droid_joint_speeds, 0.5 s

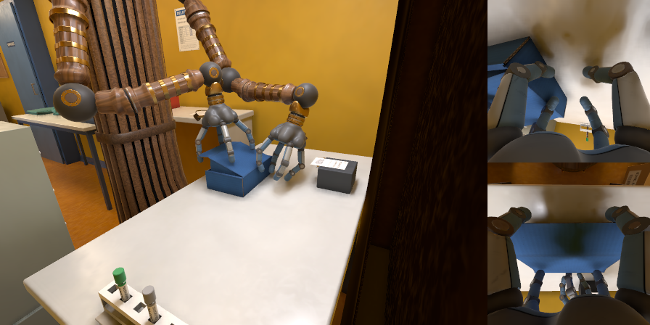R joints 68 25 -120 117 14 -98 13, 446 -36 105, 16 0 -99, 69 71 12, 181, tips 0 -101 179, 100 -1 179, 0 100 179, -100 0 179. L joints -6 25 -12 65 29 -97 -129, 632 -8 48, -24 -34 -91, 79 47 -39, 77, tips 0 50 179, 50 0 179, -1 -47 178, -49 0 179. Torso joints 564. Base. Camera 968 -741 401, -50 79 -36, 85 52 -4

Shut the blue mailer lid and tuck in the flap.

[-0.26, -0.13, 0.46, -0.21, 0.06, -0.07, -0.24, 0.08, 0.000, 0.000, 0.000, 0.002, 0.004, -0.003, 0.000, 0.000, 0.000, 0.000, 0.000, 0.000, 0.00, 0.00, 0.00, 0.00, 0.00, 0.00, 0.00, 0.57, 0.000, 0.000, 0.000, 0.000, 0.000, 0.000, 0.005, -0.009, 0.002, 0.000, 0.000, 0.000, 0.000, 0.000, 0.000, 0.000]
